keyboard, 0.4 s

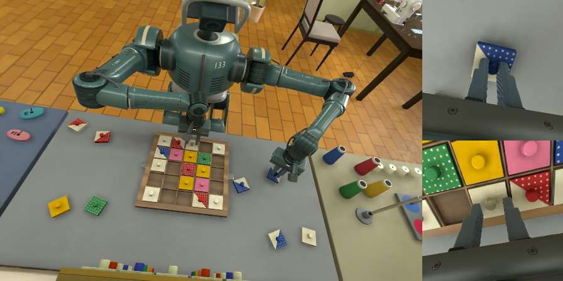R 28 658 451, -1 100 -1, -100 -1 7, 28. L 369 668 341, 0 100 0, -88 0 47, 13. Base. Camera 704, 13 81 57, 99 -16 0

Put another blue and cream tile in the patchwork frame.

R> a68 r20 w6 e4 L> a59 r24 s16 e10 x13
